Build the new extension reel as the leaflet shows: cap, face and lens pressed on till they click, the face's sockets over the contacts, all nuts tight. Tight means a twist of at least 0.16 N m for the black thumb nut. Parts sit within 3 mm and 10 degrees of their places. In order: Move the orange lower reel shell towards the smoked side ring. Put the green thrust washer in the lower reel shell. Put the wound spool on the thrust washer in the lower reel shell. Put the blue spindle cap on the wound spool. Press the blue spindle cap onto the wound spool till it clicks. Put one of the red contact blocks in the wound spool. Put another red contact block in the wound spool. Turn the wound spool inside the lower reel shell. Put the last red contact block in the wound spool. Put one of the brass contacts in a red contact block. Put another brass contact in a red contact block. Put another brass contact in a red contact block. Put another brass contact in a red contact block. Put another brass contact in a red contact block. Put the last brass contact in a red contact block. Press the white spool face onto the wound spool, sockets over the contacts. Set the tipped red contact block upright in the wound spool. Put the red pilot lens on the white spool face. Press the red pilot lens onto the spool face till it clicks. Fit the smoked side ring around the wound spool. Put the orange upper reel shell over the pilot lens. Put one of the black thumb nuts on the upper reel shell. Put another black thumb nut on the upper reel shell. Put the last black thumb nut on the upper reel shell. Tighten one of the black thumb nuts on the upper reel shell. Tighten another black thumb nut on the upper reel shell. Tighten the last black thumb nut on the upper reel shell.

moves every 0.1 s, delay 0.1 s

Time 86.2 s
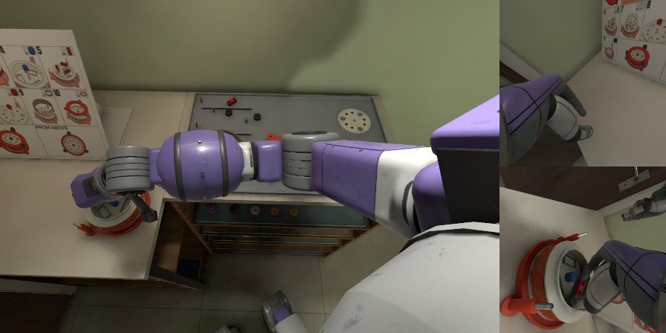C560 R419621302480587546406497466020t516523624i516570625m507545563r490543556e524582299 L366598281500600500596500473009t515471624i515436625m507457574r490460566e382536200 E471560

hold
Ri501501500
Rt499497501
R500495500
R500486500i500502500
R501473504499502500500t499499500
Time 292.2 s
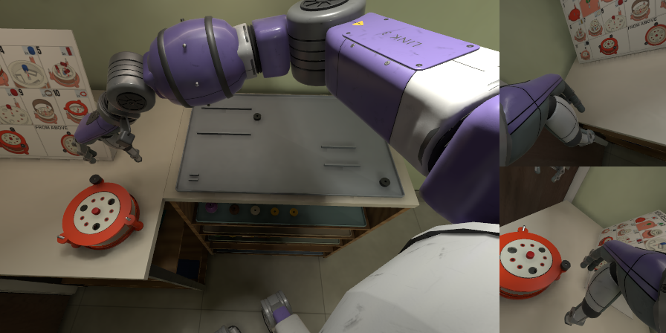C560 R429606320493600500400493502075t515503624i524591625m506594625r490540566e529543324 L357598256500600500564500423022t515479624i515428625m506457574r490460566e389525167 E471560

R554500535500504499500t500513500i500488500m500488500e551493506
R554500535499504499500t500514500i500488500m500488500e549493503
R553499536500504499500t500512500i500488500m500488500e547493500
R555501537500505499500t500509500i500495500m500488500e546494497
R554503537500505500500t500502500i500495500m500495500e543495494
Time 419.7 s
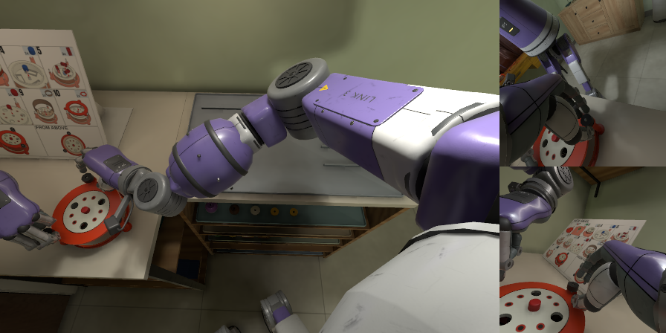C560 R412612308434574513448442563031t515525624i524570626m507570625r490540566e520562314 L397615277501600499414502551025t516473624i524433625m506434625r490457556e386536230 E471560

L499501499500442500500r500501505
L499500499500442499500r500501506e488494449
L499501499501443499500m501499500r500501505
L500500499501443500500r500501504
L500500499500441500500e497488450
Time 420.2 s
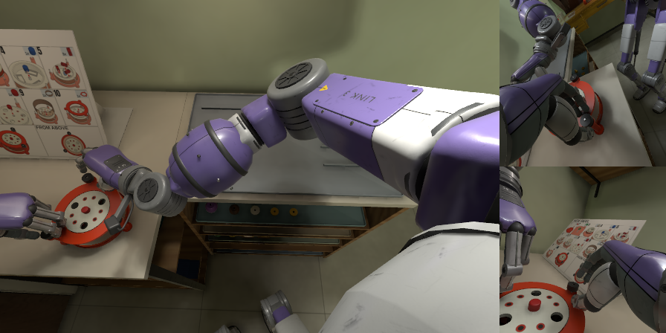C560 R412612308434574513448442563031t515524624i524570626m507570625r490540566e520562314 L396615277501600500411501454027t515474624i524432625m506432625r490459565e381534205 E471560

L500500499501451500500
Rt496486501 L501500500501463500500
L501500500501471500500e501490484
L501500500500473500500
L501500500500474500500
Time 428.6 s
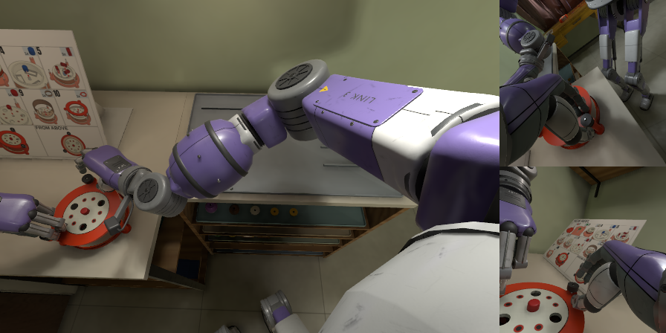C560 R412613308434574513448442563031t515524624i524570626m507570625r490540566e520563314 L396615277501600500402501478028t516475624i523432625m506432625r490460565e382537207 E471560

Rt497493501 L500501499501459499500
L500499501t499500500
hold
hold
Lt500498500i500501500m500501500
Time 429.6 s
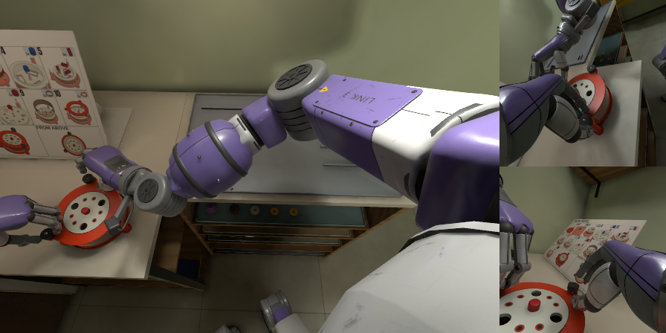C560 R412613308434574513448442563031t515524624i524570626m507570625r490540566e520563314 L396615277501600502423502437019t515470624i523436625m506437625r490460566e382536198 E471560

Li500504500m501502500
Li500504500m500499500
Li500504500m500499500
Lt500494499i500501500m500503499
Lt501484496i499505498m500508497r500499498
Rt497493502 Li499506498r500500497
Lt501484495i499507497m500508497r500500497
Lt502482494i498509497m499510496r500500497
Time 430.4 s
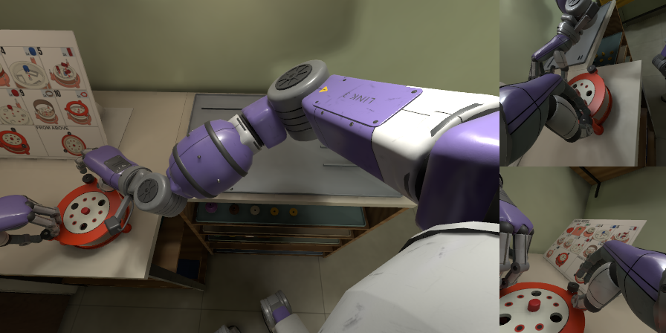C560 R412613308434574513448442563030t515525625i524570626m507570625r490540566e520563314 L396615277501600502423502437015t515469624i524440625m506438625r490460564e382536198 E471560

Lt502480493r500500497
Rt497491500 L499501501500507500500t502479492i498510496m499512495r500500497e499498507
L499501501500514500500t502478492i498511496r500500497
L499501501500519500500r500499497
Rt497490501 L499501501499520500500t500476491i498513496m500512495
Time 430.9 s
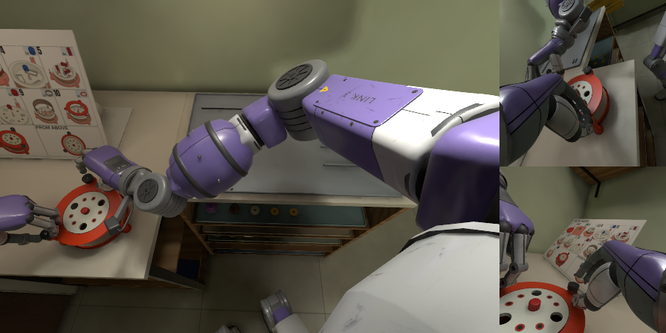C560 R412612307434574513448442563030t515525624i524570626m507570625r490540566e520563314 L396615277501600502413502450013t517468624i523439625m505440625r490459558e382536202 E471560

Rt497490501 L499501501499520500500t499475490i498513495r500499498
L500501500500519500500t498472488i498516494m500513494r500499499
Rt497490501 L500501500500520500500r500499499
L499501501500520500500t496472488r500499499
Rt497489501 L499501501500520500500
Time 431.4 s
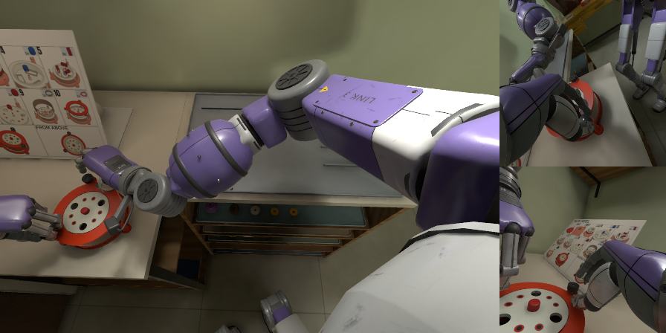C560 R412612308434574513448442563030t515525624i524570626m507570625r490540566e520563314 L396615277502600501402502483010t520466623i525441625m505441625r490458556e382538211 E471560

L500501501500520500500e503499521
L500500501499520501500t493474489i496513495m501513494
L500500502499519501500
L500501501500515500500t490475489
L500500501500511500500
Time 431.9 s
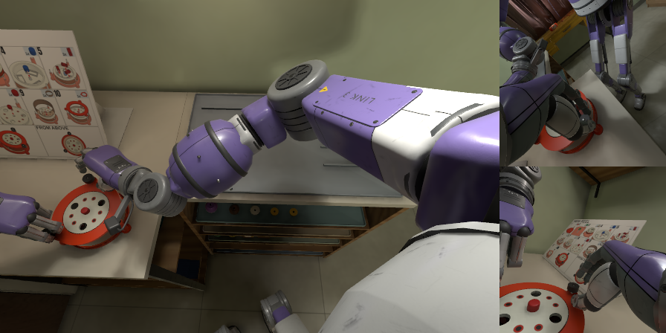C560 R412613308433574513448442563031t515524624i524570626m507570625r490540566e520563314 L396616277502600500401502515010t523466623i524441625m505441625r490457556e384539220 E471560

Rt497489500 L500500501500508500500t488474489
L500501501500507500500
L500501501500507500500t487474488
L501500501500507500500
Rt497490501 L501500501500507500500
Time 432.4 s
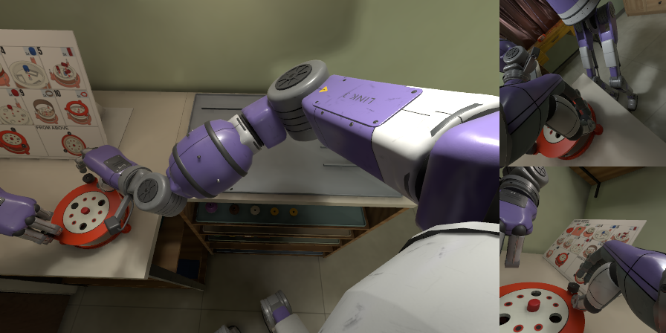C560 R412613308433574513448442563031t515524624i524570626m507570625r490540566e520563314 L396616277502600500404502526010t522466624i524441625m505441625r490457556e385539222 E471560

L500501501500507500500t485474488
L500501501500507500500
L501501501500508500500
R500500500t497490502 L500500501500498500500
hold
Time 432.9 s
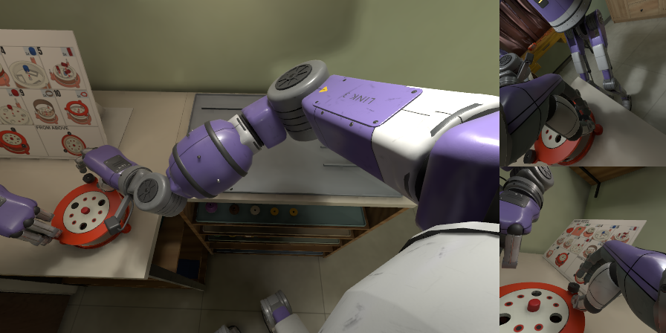C560 R412612308434574513448442563032t514523624i524570626m507570625r490540566e520563314 L396615277502600500406502534010t520466624i524442625m505440625r490457556e385540224 E471560

Rt498491501 Li498511495
R500503500t499493501 Lm500515493
Rt500494501
R500504500 Lt493485494i499505498m500509496
R500507500 Lt499499500i500500501m501501500
R500508500t501495500 Lt500501500i500499500m501499500
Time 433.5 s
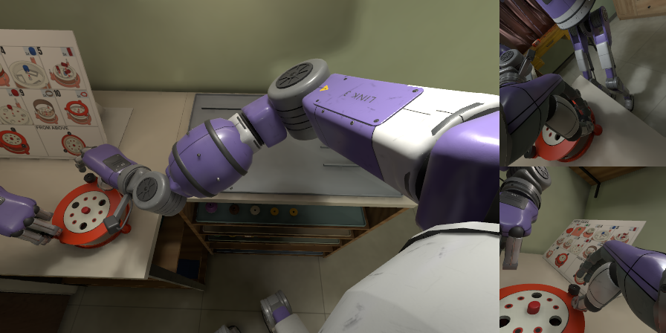C560 R412612308434574513448442563032t514523625i524570626m507570625r490540566e520563314 L396615277502600500405502531012t519467624i524442625m504439625r490457556e385540223 E471560

L500499500t500501500i500498500m501498500
Lt499501500i500498500m500498500
R499505500 Lt499501500i500497500m500497500
Lt497506499i500493500m500493499r500501503
Rt498491501 Lt495507500i500493501m501495500r500501505
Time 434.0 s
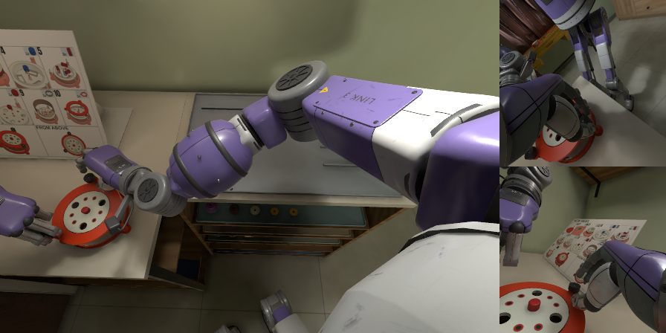C560 R412613308434574513448442563030t516525624i524570626m507570625r490540566e520563314 L396615277502600500405502531021t519471624i524437625m505434625r490458556e385539223 E471560

Lt496505500m501497500r500501506
Li500496500m501499500r500501506
R500503500 Lr500501505
R500501500 L500498500m500499500
R500496500t498491501 L500494500
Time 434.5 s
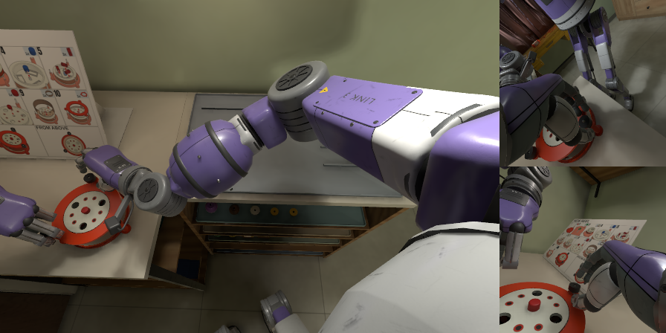C560 R412613308434574513448442563031t516524624i524570626m507570625r490540566e520563314 L396615277502600500405502531031t515476624i524430625m506431625r490460565e385539223 E471560

R496491501500497500500 L503486501500498500500
R488485505500491500500t498494501 L509476502500492500500
R479483510500484500500t500502500e495478510 L518474503500485500500
R474489512500477501500t501506500e493482507 L527483505500478500500
R480496509500473500500t501507499 L534494506500474500500e495493479
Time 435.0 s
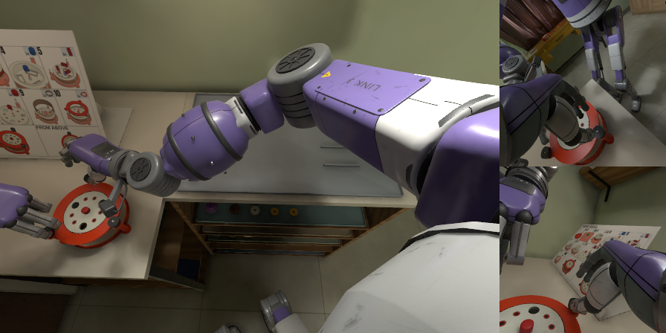C560 R404606310432573499437442551036t514519625i524570626m507570625r490540566e519556317 L402605278501600500401501513031t515476624i524430625m506430625r490460565e383535216 E471560

R497500500500472500500 L536498506500471499500r500500501
R513500493500473500500 L537500506500471499500
R524503489500475499500 L536501506500472499500
R526507491500479499500e528545475 L534503506500473500500
R520515495500488500500e516534476 L530504505500473500500
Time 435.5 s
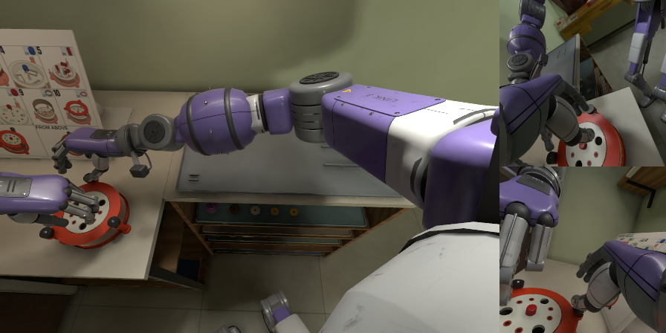C560 R410607306440575471420443518031t515524624i524570626m507570625r490540566e530570312 L420605281501600500407501464031t515476624i524430625m506430625r490460566e381533208 E471560

R510519496500495501500 L527508505501475499500
R503517497 L518517503501485499500
R500510499 L510521501
R500507500 L504515500
R500507500 L501506500
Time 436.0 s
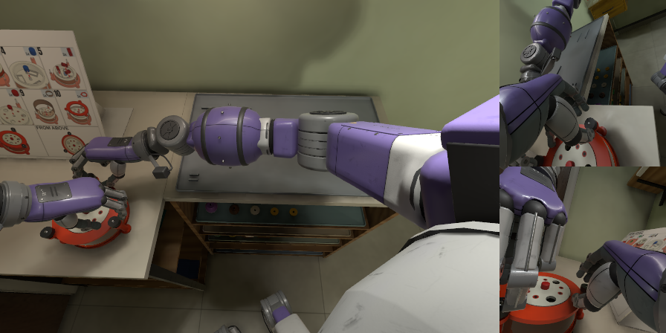C560 R413614306441574468420442515027t516528623i524570626m507570625r490540566e531577306 L429612283501600501417501444031t515476624i524430625m506430625r490459566e382536208 E471560

R499506499t498495501
R499505499t498493502
Rt497491502
Rt497489502
Rt496488502
Rt496487502
Rt495485502
Rt495484502 L499499501
Rt495483502
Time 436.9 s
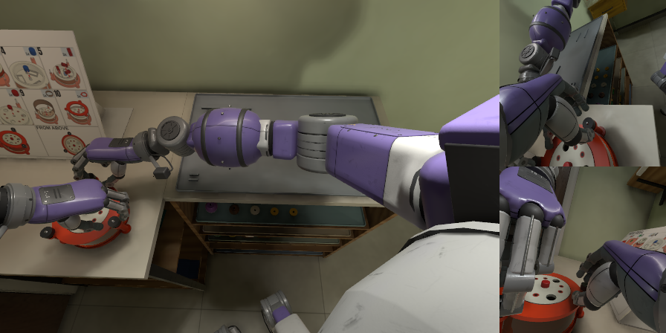C560 R412614306441574468420442515026t517529623i524570626m507570625r490540566e530578306 L428612283501600501417502444031t515476624i524430625m506430625r490459566e382536208 E471560

Rt494482502
Rt494482502
Rt494481502
Rt494480502 L499504500
Rt494480501 L498508501
Rt494479501 L498510501
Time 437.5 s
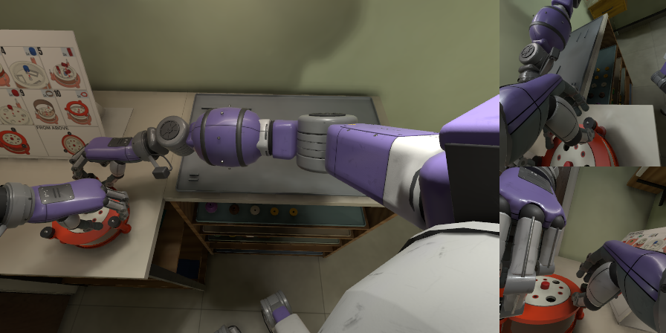C560 R412613306441574468420442515027t516528624i524570626m507570625r490540566e530578306 L428613283501600501417502444031t515476624i524430625m506430625r490460566e382536208 E471560

Rt493478501 L499508501
Rt493478501 L500505500
Rt493477501
hold
Rt493476501
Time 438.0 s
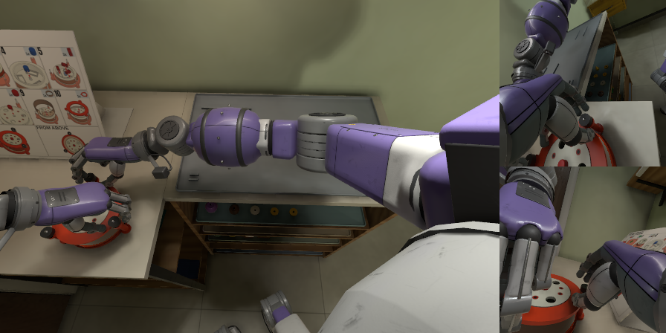C560 R412613306440574468420442515029t516526624i524570626m507570625r490540566e530578306 L428616283501600501417502444031t515476624i524430625m506430625r490460566e382538209 E471560

Rt493476500 Lt500499500m500501500
Rt493475500 Lt500495500i499504500m500505500
Rt493475500
Rt493475500 Li500504500m500505500
Rt493475500 Lt499496500i500504500m500505500
Lm500505500
Rt493475500 Lt500496500i500504500m500500499
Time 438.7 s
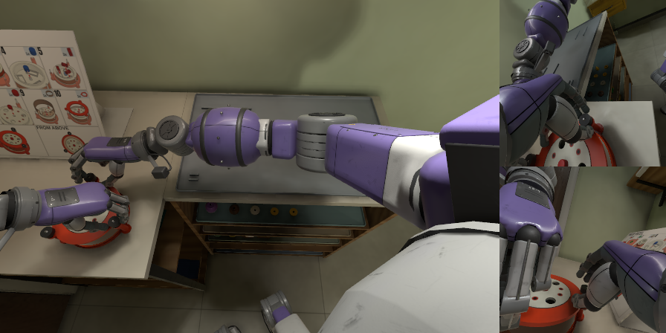C560 R412613306440574468420442515029t515526624i524570626m507570625r490540566e530578306 L428616283501600501417502444019t515470624i524436625m506437626r490460566e382537209 E471560

Lt500501500i500504500m500500499
Rt493474500 Li500502500
Lt501491498i499502499m500506499r500500499
Lt502479493i498508497m500511496r500500497
Lt502478492i498510496m499512495
Lr500500497
Lt501480493r500500497
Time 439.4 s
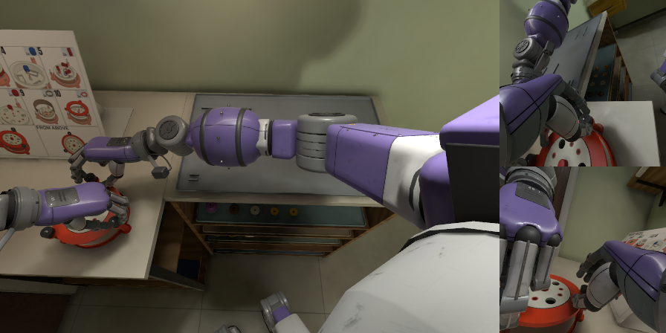C560 R412613306440574468420442515030t515525624i524570626m507570625r490540566e530577306 L428616283501600501417502444014t515467624i523438625m505438625r490459563e382537209 E471560

Lt501481493r500500497
L500500501500506500500r500500497
L500500501500513500500e501500510
Rt493474499 L500500501500518500500r500499497
L500500501500520500500
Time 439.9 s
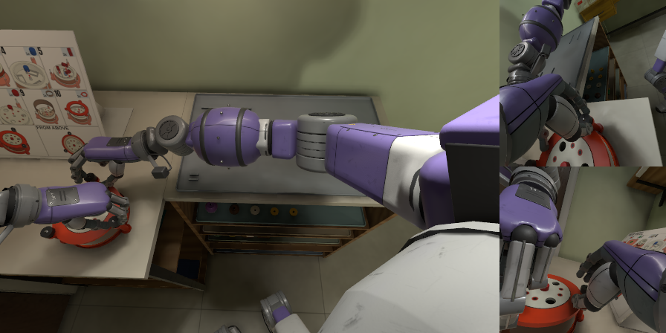C560 R412613306440574468420442515030t515525624i524570626m507570625r490540566e530577306 L428616283501600501410502457014t517467624i523438625m505439625r490459559e382538212 E471560

Rt493474500 L500500501500520499500
L500500501499520500500t498478491i499512496m500511495r500499498
Rt493476500 L500500501499520500500t497475490i499513496m500512495
L500500501500521500500t496472488i498515495m500513494r500499499
Rt494477500 L500500500500520500500t495472488e504500518
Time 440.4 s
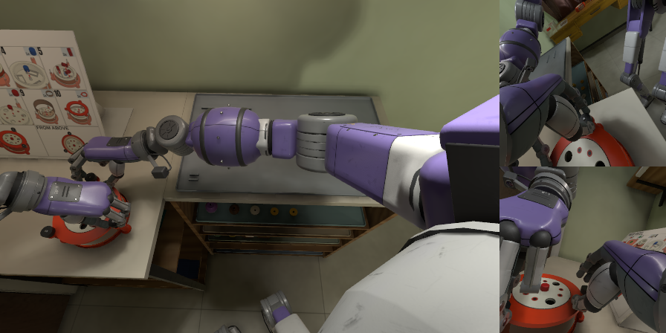C560 R412613306441574468420442515031t515524623i524570626m507570625r490540566e530577306 L428616283502600500400502491013t520467624i524437625m505441624r490457556e384540219 E471560

Rt494478501 L500500500500520500500t494472488m501511495
L500500500499520500500i498516494
Rt493479501 L500500500499520500500
L501500500500516500500
Rt492480500 L501500500500510500500
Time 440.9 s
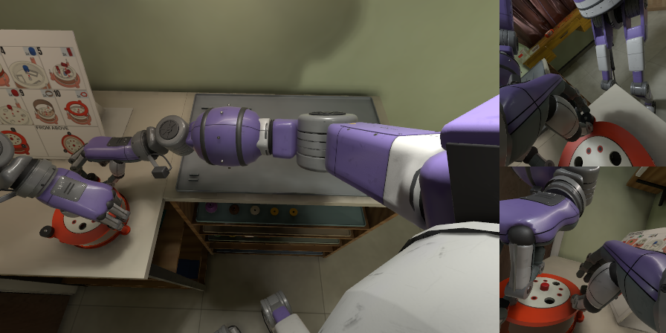C560 R412613306441574468420442515031t516524624i524570626m507570625r490540566e530577306 L428616283502600500403502523012t518467624i524437625m506443624r490457556e387541228 E471560

L500500500500505501500t496472488i497517494m500507496
hold
Rt492481501
hold
Rt491481501 Lt496475490i498516495
Lt497488496i499507498m500503498
Lt500501500i499500500m500499500
Rt491482501 Li500499500
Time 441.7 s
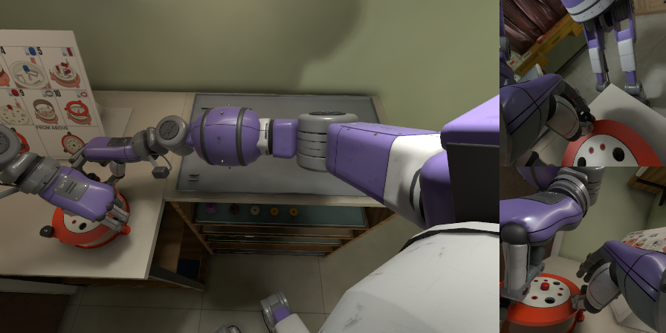C560 R412613306441574468420442515031t516524623i524570626m507570625r490540566e530577306 L428616284501600500404501527014t519468624i524435626m506443624r490457556e387541229 E471560

Lt499501500i500499500m500498500
L500500500t499501500i500498500m500497500
Lt499503500i500496500m500496500
Lt497506500i500495500m500490501r500502504
Rt491482502 Lt496506500i500498500m501490501r500503506
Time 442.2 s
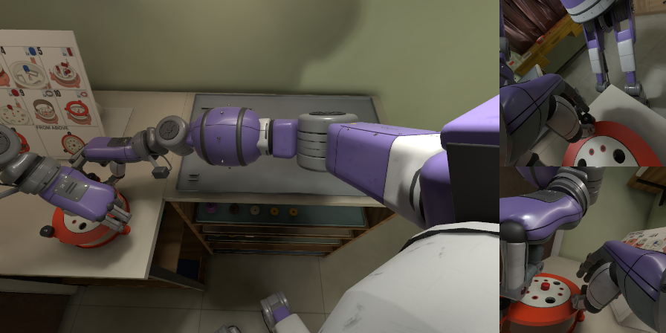C560 R412613306441574468420442515030t516525623i524570626m507570625r490540566e530577306 L428615283501600500404501528024t518473624i524431626m506437625r490458557e387541229 E471560

Lt497503500m501494501r500502506
Li500501500m500499500r500500506
L499500501
Rt490481500 L499499501
Lr500500501
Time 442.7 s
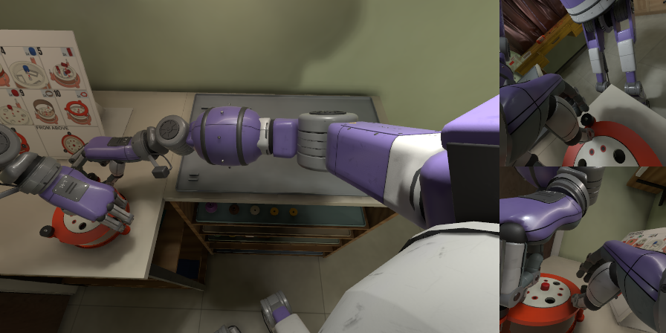C560 R412613306441574468420442515030t516526625i524570626m507570625r490540566e531577306 L428615283501600500404501527030t515476624i524431626m506431625r490459565e387541229 E471560

hold
Rt490480500
hold
Lt500499500i500502500
L499501499t500495500i500506500m500505500
Rt490479499 L499502498i500506500
Lt500495500i500507499m500505500
Lt500496500i500506500m500505500
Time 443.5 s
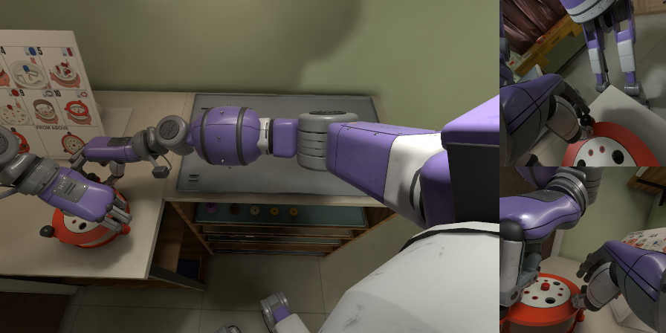C560 R412613306441574468420442515030t515525624i524570626m507570625r490540566e530577306 L428615283501600500404501527019t515471624i524438626m506436625r490460566e387541228 E471560

L499501501t500496500i500506500m500505500
Lt500501500i500500499m500505500
Lt501489497i499506498m500504498
Lt503474490i497513495m500511494r500500497
Lt504464483i497519492m499516491
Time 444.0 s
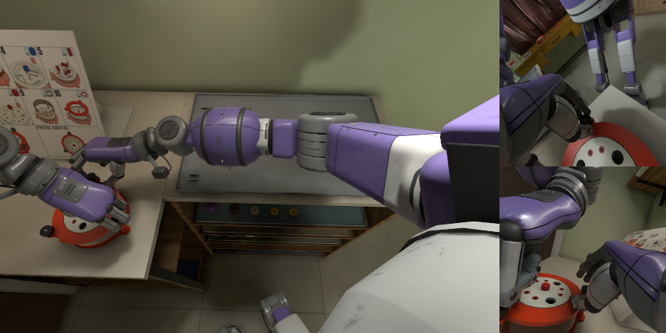C560 R412613305441574468420442515030t515525623i524570626m507570625r490540566e530577306 L428616283501600500404501527014t516469624i524440626m506439625r490460565e387541228 E471560

Rt491480501 Lt503472489i497516494m499513494r500500497
L500500501500506499500t502473489r500500497
Rt491481501 L500500501500513499500t502470486i496517493m500514493
L500500501500518500500t503466484i496520492m500515492r500500497e506498517
L500500501500520500500t503463482i496521491m500516492r500499497
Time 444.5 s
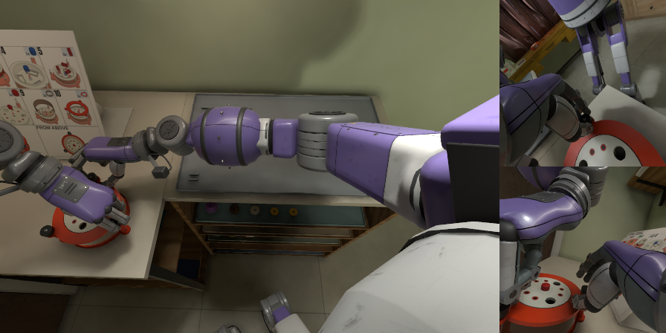C560 R412613306441574468420442515030t515525624i524570626m507570625r490540566e531577306 L428616283502600500409502541012t518467624i524440626m505440624r490460560e388541232 E471560

L500500501500520500500t501464482
L500500501500520500500i498522490r500499498
L500500501500520501500t498464482r500499498
L499500501499521501500
L500500501499521500500t495466483i494517493m501515492r499499499
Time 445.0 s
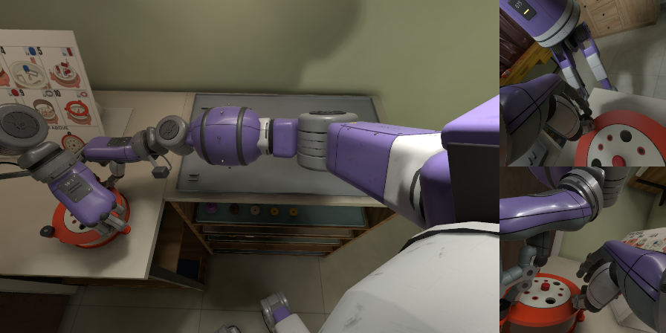C560 R412613306441574468420442515030t515525624i524570626m507570625r490540566e531577306 L428616283501600499429502570008t522465623i527443624m504441624r490458556e392541240 E471560

L500500500500520500500e507495514
L500500500500516500500
L501500501500511500500t492468483i496520491m502516491
L501500501500508500500
L500500501500507500500t489469484m501515492
